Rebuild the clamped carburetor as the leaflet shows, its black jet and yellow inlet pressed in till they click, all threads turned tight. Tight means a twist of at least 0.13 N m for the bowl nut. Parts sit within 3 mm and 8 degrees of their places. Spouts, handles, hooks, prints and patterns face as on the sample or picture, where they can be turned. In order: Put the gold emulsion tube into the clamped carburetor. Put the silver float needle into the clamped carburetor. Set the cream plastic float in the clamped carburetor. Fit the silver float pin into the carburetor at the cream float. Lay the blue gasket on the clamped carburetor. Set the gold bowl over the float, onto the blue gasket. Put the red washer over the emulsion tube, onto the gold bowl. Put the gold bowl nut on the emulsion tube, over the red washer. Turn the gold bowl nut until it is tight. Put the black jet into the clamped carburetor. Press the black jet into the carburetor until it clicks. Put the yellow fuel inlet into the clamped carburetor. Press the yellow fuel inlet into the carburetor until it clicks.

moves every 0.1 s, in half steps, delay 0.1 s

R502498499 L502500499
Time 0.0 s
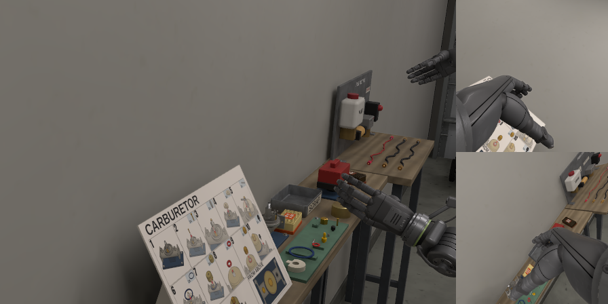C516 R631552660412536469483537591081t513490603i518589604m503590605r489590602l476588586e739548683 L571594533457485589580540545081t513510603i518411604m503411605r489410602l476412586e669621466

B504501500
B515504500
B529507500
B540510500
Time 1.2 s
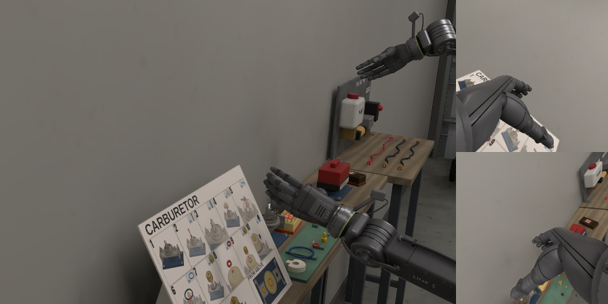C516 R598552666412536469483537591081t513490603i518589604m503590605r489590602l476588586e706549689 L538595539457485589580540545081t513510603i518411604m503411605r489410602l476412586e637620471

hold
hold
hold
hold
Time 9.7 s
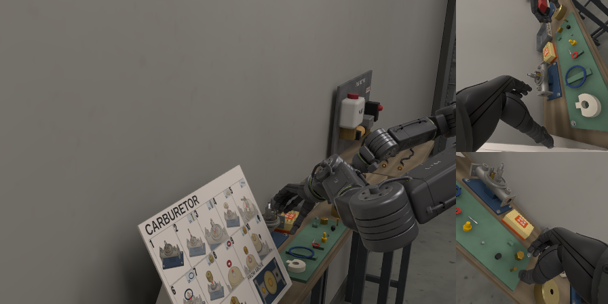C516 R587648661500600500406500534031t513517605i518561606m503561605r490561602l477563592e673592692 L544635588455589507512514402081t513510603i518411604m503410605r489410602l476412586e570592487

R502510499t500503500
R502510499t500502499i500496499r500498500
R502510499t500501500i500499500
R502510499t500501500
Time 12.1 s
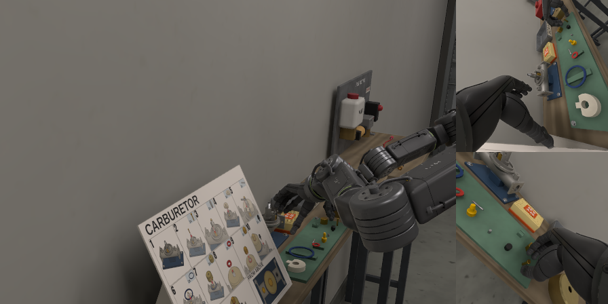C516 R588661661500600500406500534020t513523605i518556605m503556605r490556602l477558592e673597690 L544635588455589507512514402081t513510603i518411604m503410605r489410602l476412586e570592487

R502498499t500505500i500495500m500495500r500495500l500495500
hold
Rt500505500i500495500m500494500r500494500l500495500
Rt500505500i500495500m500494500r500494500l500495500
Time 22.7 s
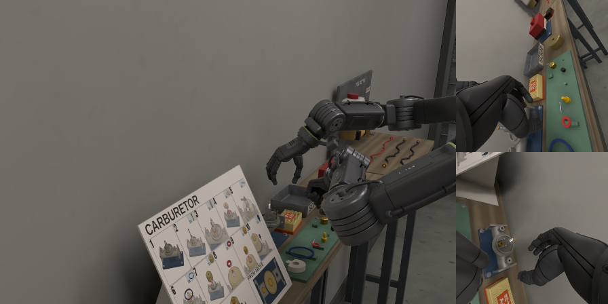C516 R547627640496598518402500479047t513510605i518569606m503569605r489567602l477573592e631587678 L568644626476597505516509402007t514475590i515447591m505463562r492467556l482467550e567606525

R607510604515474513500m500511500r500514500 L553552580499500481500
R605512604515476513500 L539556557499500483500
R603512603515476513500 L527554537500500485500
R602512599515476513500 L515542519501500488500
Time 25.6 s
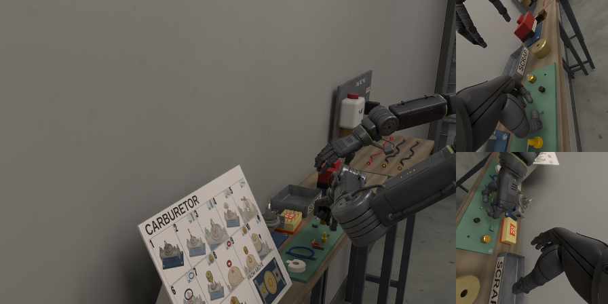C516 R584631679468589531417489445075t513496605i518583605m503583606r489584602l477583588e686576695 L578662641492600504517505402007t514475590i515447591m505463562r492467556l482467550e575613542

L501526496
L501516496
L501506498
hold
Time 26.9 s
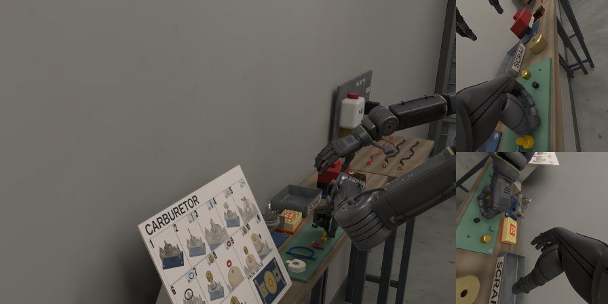C516 R584631679468589531417489445075t513496605i518583605m503583606r489584602l477583588e686576695 L578666641492600504517505402000t514469591i516455592m505464562r492467556l482467550e577615542

R501498498 Lm500500498r500500498l501500498
hold
Lt500497499i500502499m500500498r500499498l500500498
Li500502500
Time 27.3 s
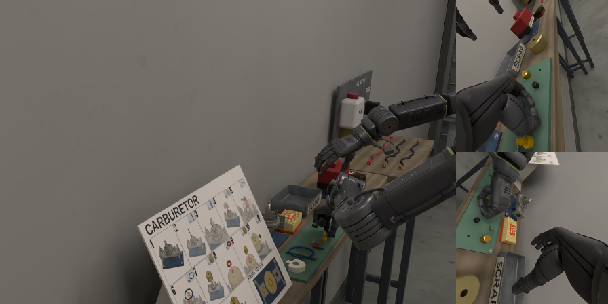C516 R584631679468589531417489445075t513496605i518583605m503583606r489584602l477583588e686576695 L578666641492600504517505402000t514470590i516455591m505463561r492467554l482467549e577615542

hold
Lr500500499
hold
hold
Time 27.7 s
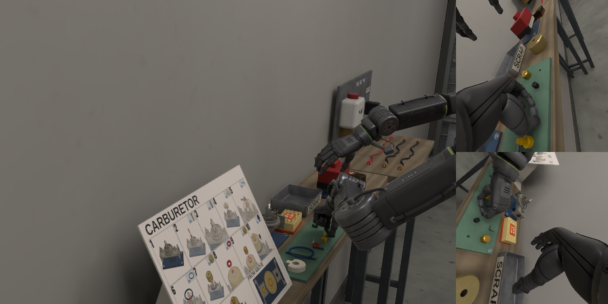C516 R584631679468589531417489445075t513496605i518583605m503583606r489584602l477583588e686576695 L578666641492600504517505402000t514469590i516455592m505463559r492466553l482467548e577615542

Rt500498500i500501500m501501500r500494500l500499501
Rt500496499i501504499m501503500r500470493l501483504
Rt500495499i502505499m502505500r501454474l505459496
Rt500496499m502505500r502461461l506453473
Rr501482463l503471461
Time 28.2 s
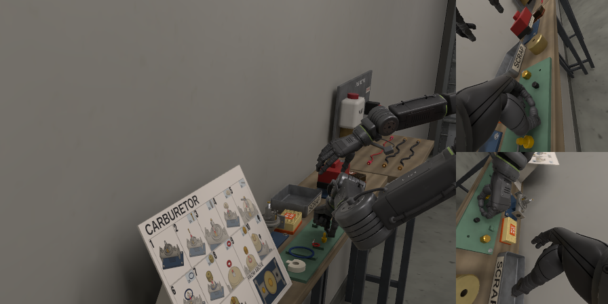C516 R584631679468589531417489445081t512492604i519587605m504586606r490552593l479562592e686576695 L578666641492600504517505402000t514469590i516455592m505463559r492466552l482467548e577615542

Rr501496482l501491471
Rr500500492l500501486
Rr500501497l501500497
Rt500505501i500495501m500495500r500500497l500501497
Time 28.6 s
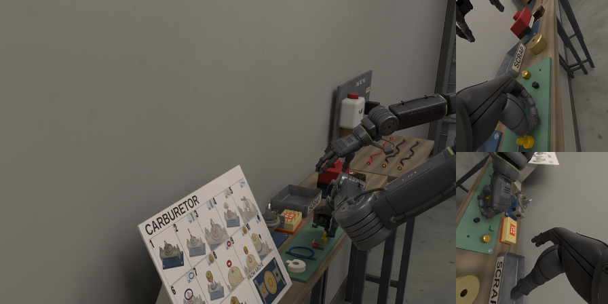C516 R584631679468589531417489445081t512490603i520589604m506589606r491534557l482532552e686576695 L578666641492600504517505402000t514469590i516455592m505463559r492466552l482467548e577615542

Rt500510501i500489501m500489500 L501496498
Rt500507501i500492501m500489500 L501488498
Rt500505500i500496500m500496500 L499476498500504500500
Rt500501500i500501500 L492458493500510500500
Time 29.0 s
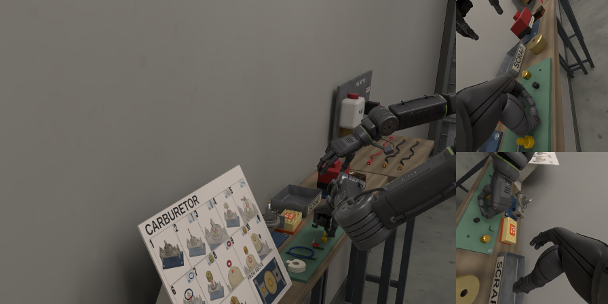C516 R584631679468589531417489445069t513498605i520579606m506579606r491534555l482533550e686576695 L578666641492600504517505402000t514469590i516455592m505463559r492466552l482467548e577615542

Rt500503501i500499500m499500500r500500499l501500499 L480438490500520500500
Rt500502500m500498500r501500500 L459424482500530500500t501499500i501503498e449436483
Ri500501500m500499500 L435416473498538499500
R501498496t500501500i500501500r500500499l500500499 L411420463499544498500
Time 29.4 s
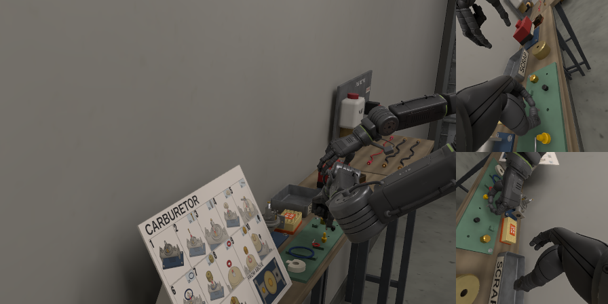C516 R584631679468589531417489445064t513501605i520579606m505578606r492534555l482533550e686575695 L574656639492600504505505400000t514469591i516456592m505463559r492466552l482467548e569606539

Rt500502500i500499500m500499500 L392428456499546498500
Rt500501500i500497500r500500501l500500501 L381438452499546498500
Rt500502500i500501500r500500501l500500501 L379446452499546498500
Rt500499500i500500499 L388458456501546498500
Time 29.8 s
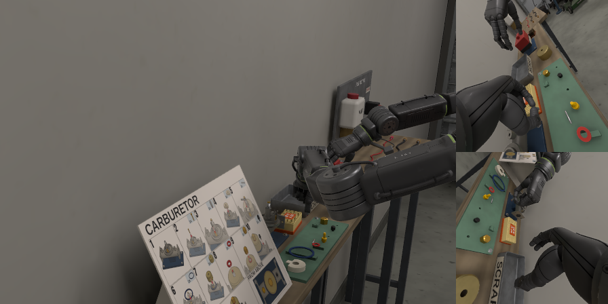C516 R584631679468589531417489445062t513503605i520578606m505577606r492534554l482533549e686575695 L559646634494600504482503402000t515470591i516456591m505463559r492466552l482467548e563597535

Rt500501500i500499500m500499500 L407474462501544498500
Ri500499500r500500499l500500499 L433488472501538498500
Rt500500499i500499500r500501500l500499500 L458498481500528500500t500498499i500501500
Rt500501500i500498500m500499500r500500499l500500499 L479502487500518500500
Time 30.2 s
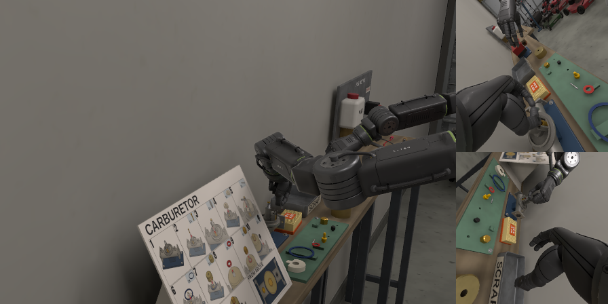C516 R584631679468589531417489445061t513503605i520578606m505576606r492534555l482533549e687575695 L541641627497600505457503410000t515470591i516456591m505463559r492466552l482467548e562592539

Rt500498500i500499500m500500499r500500501l500500501
Lt500497499i500502499
Rt500499500m500501500
hold
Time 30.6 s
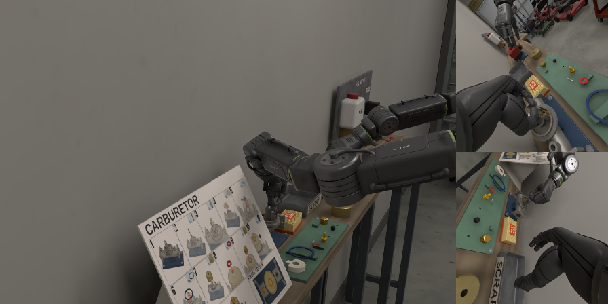C516 R584631679468589531417489445061t513502605i520576605m505576605r492534555l482533550e687575695 L539641626497600505452503412000t515469591i516456592m505463559r492466552l482467548e562592540

L502500499
hold
L501500496501500502500
L501502496503500505500
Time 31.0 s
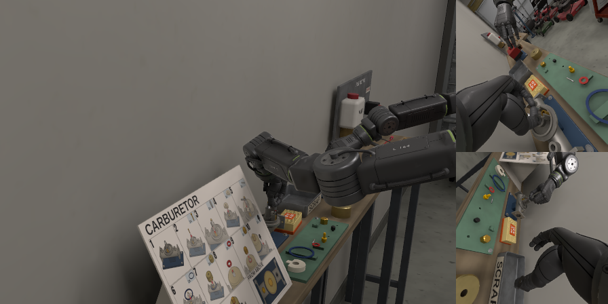C516 R584631679468589531417489445062t513502605i520577605m505577605r492534556l482533550e686575695 L539642626497600505452503412000t515469591i516456592m505464559r492466552l482467548e562592540

L502504494505502506500
L502506494506502508500
L502508494506500508500
L500510494
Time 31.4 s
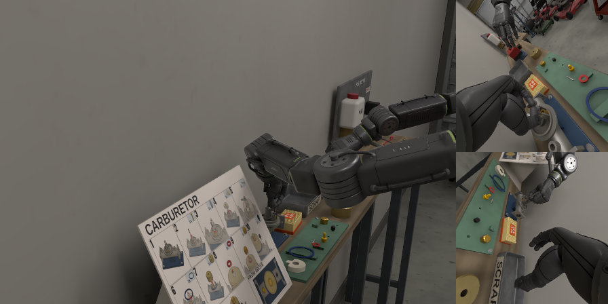C516 R584631679468589531417489445062t513502605i520577605m505577605r492534556l482533550e686575695 L539642626494600507451503413000t515469591i516456592m505464559r492466552l482467548e562593539

L501512496
L501512496
L503510497
L501506496
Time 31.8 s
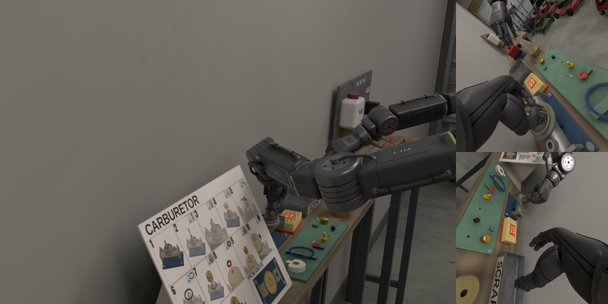C516 R584631679468589531417489445062t513502605i520577605m505577605r492534556l482533550e686575695 L539644626492599508452503413000t515469591i516456592m505464559r492466552l482467548e563594537

hold
hold
hold
Lt500499499i500501499
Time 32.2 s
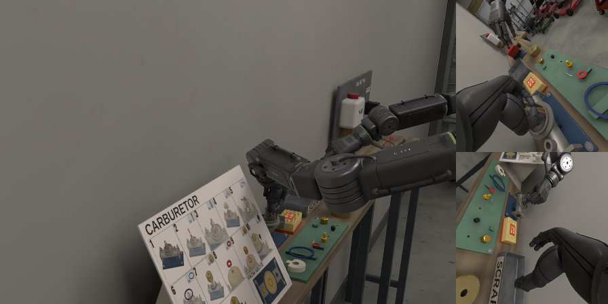C516 R584631679468589531417489445062t513502605i520577605m505577605r492534556l482533550e686575695 L539645626492599508452503413000t515469591i516456592m505464559r492466552l482467548e563595537

Lt500501500i500501500
Li500499500
Lt500502500i500498500
Lt500503500i500497500
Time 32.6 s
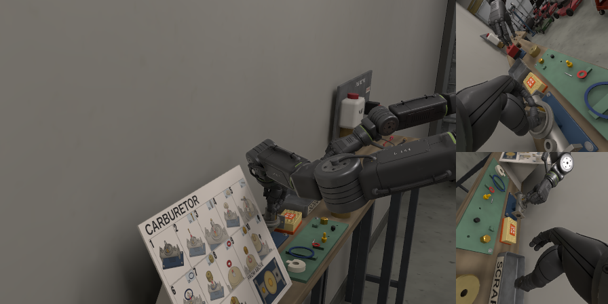C516 R584631679468589531417489445062t513502605i520577605m505577605r492534556l482533550e686575695 L539645626492599508452503413000t515470591i516456592m505464559r492466552l482467548e563595538

L502500499t500504500i499496500
Lt500507500i499491500m500500501r500500501l500500501
Lt500507500i499491500m500500502r500500502
Lt500506500i499492500l500500501
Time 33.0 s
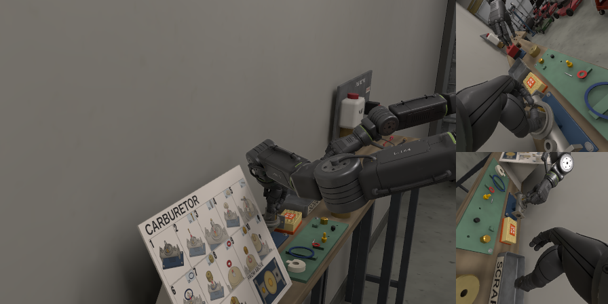C516 R584631679468589531417489445062t513502605i520577605m505577605r492534556l482533550e686575695 L539645626492599508452503413006t514475590i515449591m505464560r492466553l482467548e563595538

Li499497500m500500502r500500502l500500502
L501498496t500499500i500501500
Lt500496500i500503500
hold
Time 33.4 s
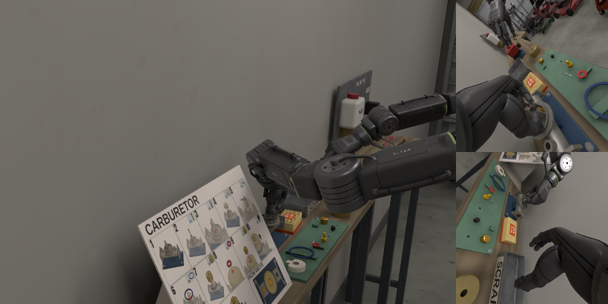C516 R584631679468589531417489445062t513502605i520577605m505577605r492534556l482533550e686575695 L539645626492599508452503413010t514477590i515445591m505464562r492466555l482467550e563595538

hold
Lt500497499
hold
R501498496
R498500487499496498500t500503500i500499500m500498500r500500499l500500499 L502492499
R491502472499492496500t500501500m500499500r499500500 L503486497t500497499
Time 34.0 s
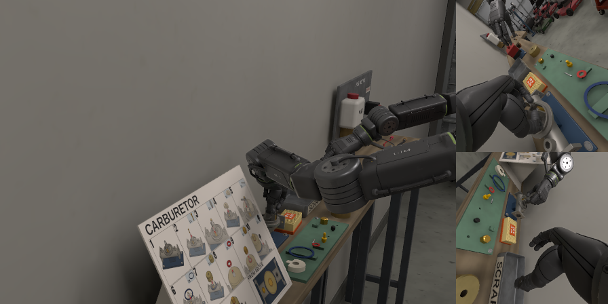C516 R584631679468589531417489445062t513502605i520576605m505577605r492534556l482533550e686575695 L539645626492599508452503413008t514476590i515446591m505464562r492466555l482467550e563595537

R482506447498486493500t500502500i500499500m500498500r500500499 L503470490501498502500t500498500
R472508419497480491500t500499500m500499500r500500501l501500500 L500458477501494504500t500504501i500496500
R461512391496474486500m500500499e417526498 L502448452502488507500t499509501i499492500
R456512374494472484500m500501500e400528493 L503446426503482509500
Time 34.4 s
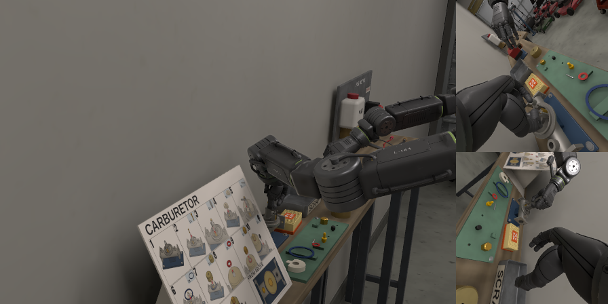C516 R580632670469591527422492438059t513504605i520576605m505575605r492534555l482533550e678579696 L539641624490599509453503412009t514476590i515444592m505464562r492466555l482467550e561593532

R452514365494470484500e389526488 L505454399505478512500
R451514362494468484500e382530478 L505466378504476514500i500499500
R451514361494468484500e378530468 L506478368504474514500
R451514361492468483500e375526459 L507486362505474512500
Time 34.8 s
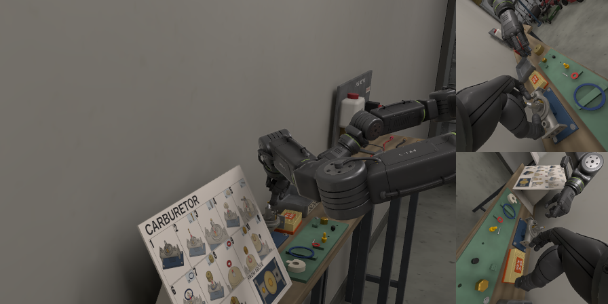C516 R573635651473594520431496428060t513503605i520576605m505576605r492534556l482533550e664582694 L539634611483598509463502407018t514482591i514439592m505464562r492466555l482467550e560591516

R451516361492468483500 L508492361505474512500
R451516362494468484500 L506494358503474511500
R451516362494468484500 L506494358502474513500e557460369
R451516362494468484500 L506492360502474513500e566454376
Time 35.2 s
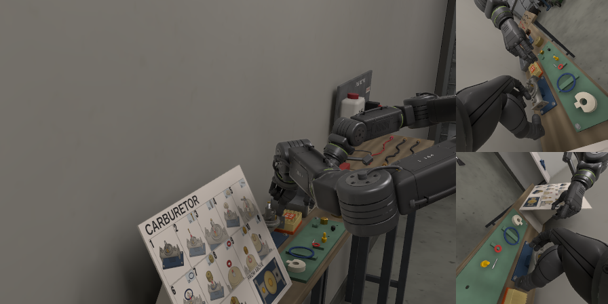C516 R565638628480597513445500416060t513503605i520576605m505576605r492534556l482533550e644586687 L539632589474596509477503403018t513482591i514439592m505464562r492466555l482467550e566588492

R450518364494468484500 L506492360504474514500
R454524367494468484500 L507494362502474513500
R457536379492468485500 L507492369502474513500
R462546395492470485500 L507492379502474513500
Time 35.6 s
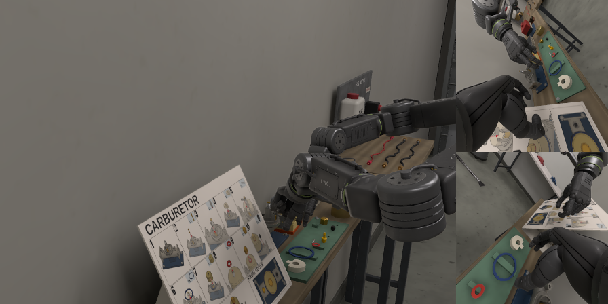C516 R555642603490599506464502407060t513503605i520576605m505576605r492534556l482533550e621591667 L539631562464593506494504400018t513482591i514439592m505464562r492466555l482467550e582577467

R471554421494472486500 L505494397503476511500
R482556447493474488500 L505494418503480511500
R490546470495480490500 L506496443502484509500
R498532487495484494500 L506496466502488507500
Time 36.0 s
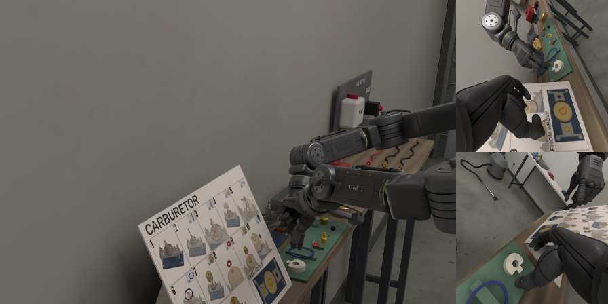C516 R551650591497600502478501402060t513503605i520576605m505576605r492534556l482533550e615595655 L539630547458591503505506400018t513482591i514439592m505464562r492466555l482467550e591570459

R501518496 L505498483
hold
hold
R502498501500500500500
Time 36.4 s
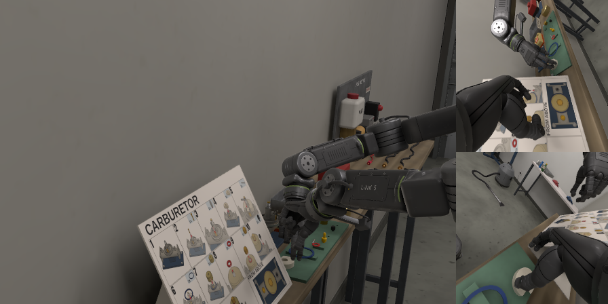C516 R550654589500600500485500401060t513503605i520576605m505576605r492534556l482533550e613598650 L540630542455589502510507401018t513482591i514439592m505464562r492466555l482467550e595567457

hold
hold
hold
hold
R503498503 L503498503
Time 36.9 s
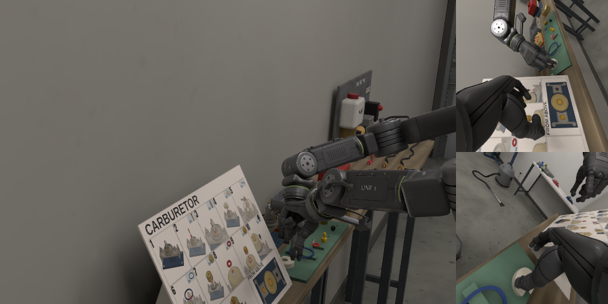C516 R550654589500600500485500401060t513503605i520576605m505576605r492534556l482533550e613598650 L540630542455590502510507401018t513482591i514439592m505464562r492466555l482467550e595567457

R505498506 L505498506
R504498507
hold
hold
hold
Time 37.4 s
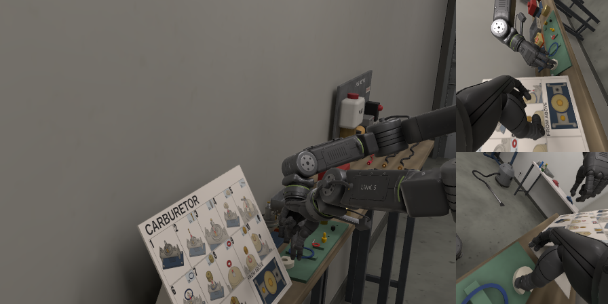C516 R550654589500600500485500401060t513503605i520576605m505576605r492534556l482533550e614598650 L540630542455590502510507401018t513482591i514439592m505464562r492466555l482467550e595567457

hold
R499492504
R491488508
R478496517500502500500
R468510522
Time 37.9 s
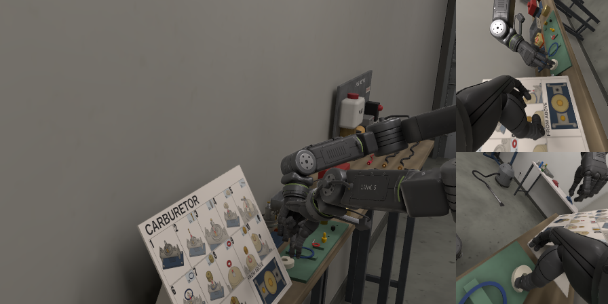C516 R549653590500600500485500401060t513503605i520576605m505576605r492534556l482533550e613597650 L540630542455590502510507401018t513482591i514439592m505464562r492466555l482467550e595567457

R470530523
R481544515
R491546510502502501500
R499540504
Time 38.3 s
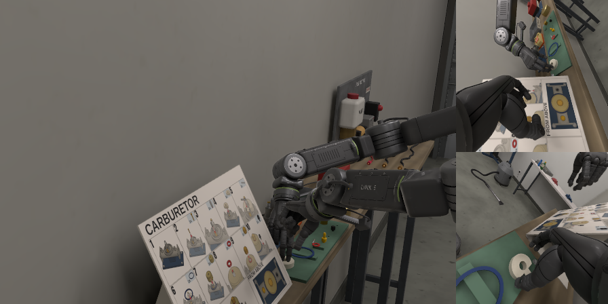C516 R544659593501600500484500401060t513503605i520576605m505576605r492534556l482533550e612599644 L540630542455590502510507401018t513482591i514439592m505464562r492466555l482467550e595567457

R501528502
R504516501
hold
R504502501
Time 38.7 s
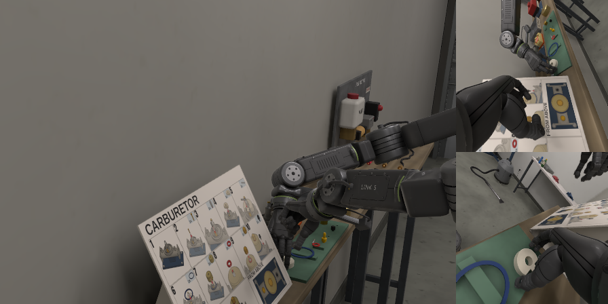C516 R544663594500600500483500401060t513503605i520576605m505576605r492534556l482533550e612600643 L540630542455589502510507401018t513482591i514439592m505464562r492466555l482467550e595567457

hold
Rt500504500i500496500m500495500
hold
Rt500504500i500496500m500495500
Rt500504500i500495500m500495500
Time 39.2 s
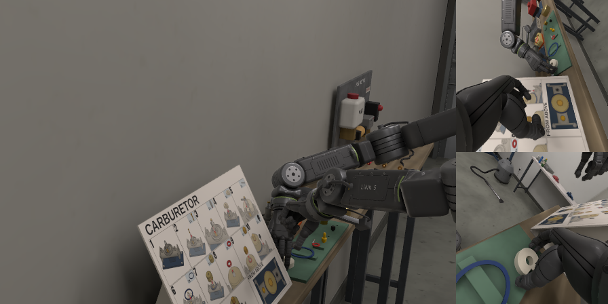C516 R544664594500600500483501401053t513506605i520572605m505572605r492534556l482533550e612601643 L540630542455590502510507401018t513482591i514439592m505464562r492466555l482467550e595567457

Rt500504500m500495500
Rt500504500i500495500m500495500
Rt500504500i500495500m500495500
Rt500499500i500495500m500499500
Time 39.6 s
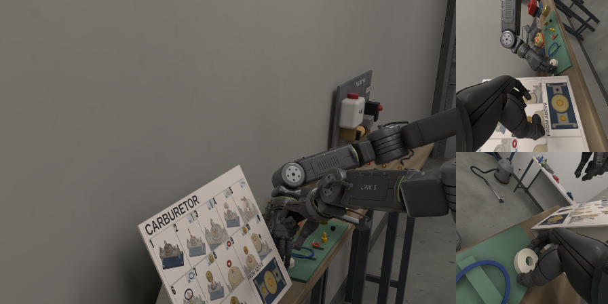C516 R544664594500600500483501401045t513509605i520567605m505567605r492534556l482533550e612601643 L540630542455590502510507401018t513482591i514439592m505464562r492466555l482467550e595567457

Rt500501500i500499500m500499500r500500499
Rt500507499i500499499m500497499r500500498l500500499
Rt500508499r500500497l500500498
Ri500497499m500496499l500500498
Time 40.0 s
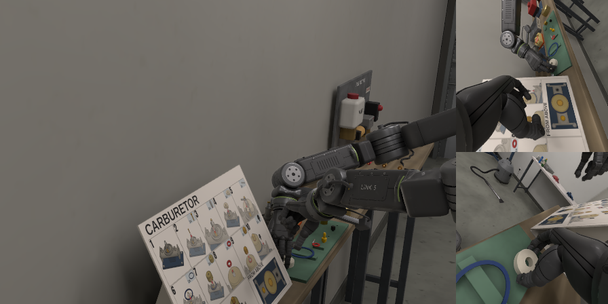C516 R544663594500600500483501401043t513510604i520566605m505566605r492534555l482533549e612601643 L540630542455590502510507401018t513482591i514439592m505464562r492466555l482467550e595567457

Ri500496500r500500498l500500498
Rr500500498l500500498
Ri499497500r500500498
hold
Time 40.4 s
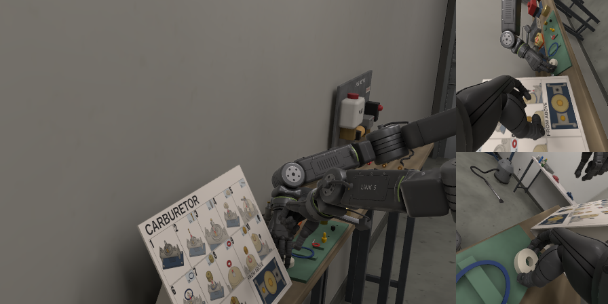C516 R544664594500600500483501401043t513510604i520565605m505566605r492534552l482533547e612601643 L540630542455590502510507401018t513482591i514439592m505464562r492466555l482467550e595567457

Rr500501498l500501499
Lt501502503i500497505m500500504
Lt501509510i501488512m499496519
Lt501520513i503479512m499477536
Lt501523509i505479506m499456536
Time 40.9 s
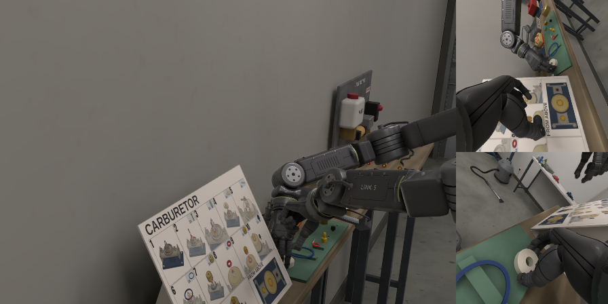C516 R544664594500600500483501401043t513510604i520565605m505565605r492534550l482534545e612601643 L540630542455590502510507401030t514488598i514429601m505462576r492466555l482467550e595567457

Lt499517502i505489501m500454521
Lt498509499i503494499m502469505
Lt498504499m501486500
hold
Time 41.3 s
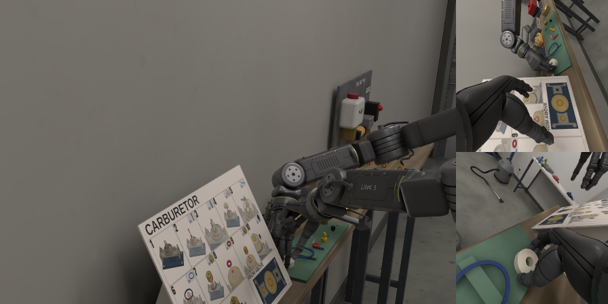C516 R544664594500600500483501401043t513510604i520565605m505565605r492534550l482534545e612601643 L540630542455590502510507401081t513509604i519412604m505413605r492466555l482467550e595567457

hold
R502496501500504500500 Lt500498501i500506501m500503500
R504494501500510500500e499494510 Lt500492501i500509501m500509500
R504492501500520500500e504494522 Lt500488501i500508501m500512500
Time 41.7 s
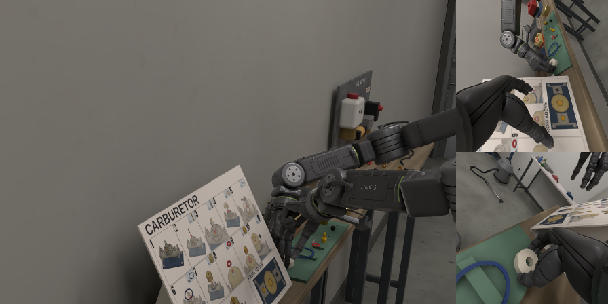C516 R544663593500600500482501402043t513510604i520565605m505565605r492534550l482534545e612601643 L540630542455590502510507401081t513509604i519415605m505413605r492466555l482467550e595567457

R504492501500530500500e512496531 Li501506501m500505500
R504490501500540500500e513496535 Li501504500m500504500
R504490501500546500500e514494537 Lt500504499i500503500m500501500r500500499l500500499
R504492501498548501500e513494535 Li500501500m500502500r500501500l501500500
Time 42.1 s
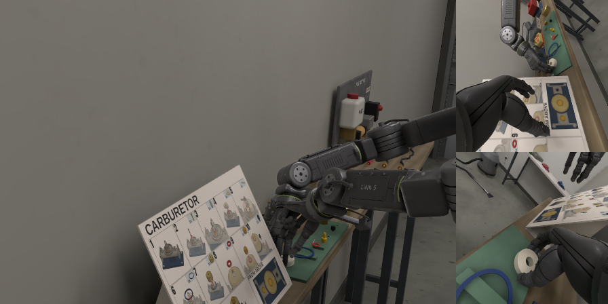C516 R544662594501600501462501408043t513510604i520565605m505565605r492534550l482534545e614599649 L540630543455590502510507401063t513499605i520423605m505422605r492466555l482467550e595567457

R504494499498550501500 Lt500499499
R504496499498550501500 Lt500497500i500501500r499500500
R504498499498550499500 Lt500500499i500500499r500499500
R504498499498550499500 Lt500501500i500499500
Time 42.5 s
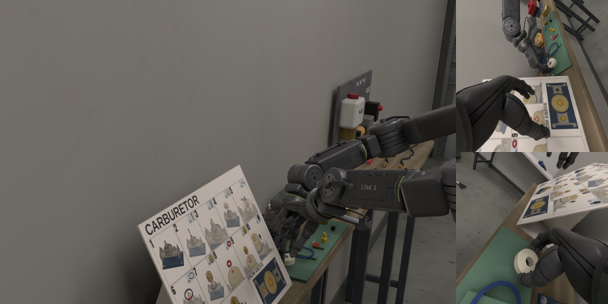C516 R544662594500600500437500422043t513510604i520565605m505565605r492534550l482534545e616598654 L540630543455590502510507401064t513500605i520424605m505423605r491466555l482467550e595567457

R504498499500550500500 Lt500497500i500501500m500502500r500500499l500500499
R504498499500550500500 Lt500497500i500500501m500501500r500500501l499500500
R504498499500550500500 Lt500498500l500500501
R504498499500552500500 Lr500500501l500500501
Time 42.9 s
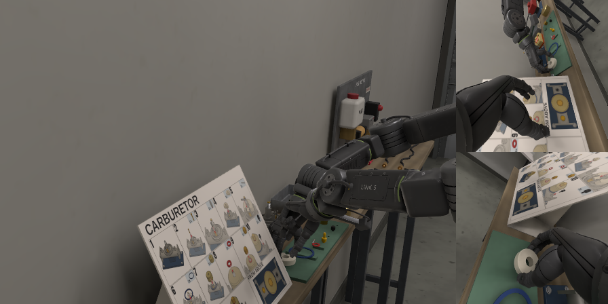C516 R544662593501600500418501443043t513510604i520565605m505565605r492534550l482534545e617599655 L540630542455590502510507401061t513498605i520423606m505424605r492466556l482467550e595567457

R504498499499552502500
R504498499499552502500 Li500500499
R504498501499552502500
R504498501500550500500
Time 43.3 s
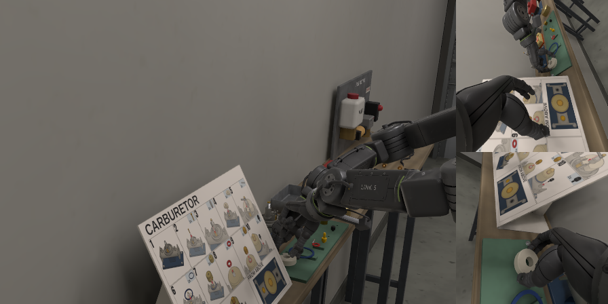C516 R545662593500600500405500469043t513510604i520565605m505565605r492534550l482534545e619604654 L540630542455590502510507401061t513498605i520424605m505424605r492466556l482467551e595567457

R504498499500550500500e499518477
R504500499500550500500
R504502501500550500500
R502504501500550500500
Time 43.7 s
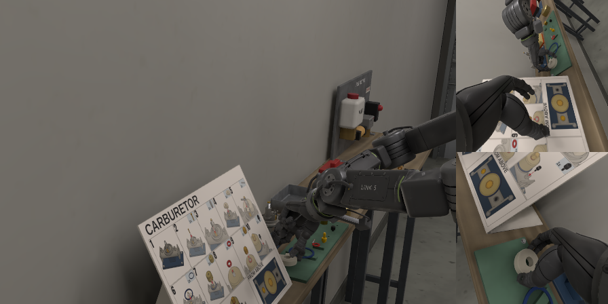C516 R545662593501600500400501493043t513510604i520565605m505565605r492534550l482534545e619606651 L540630542455590502510507401061t513498605i520423605m505424605r492466556l482467551e595568457

R502504501500550500500
R504506499500546500500
R504504501500542500500
R504504501500532500500
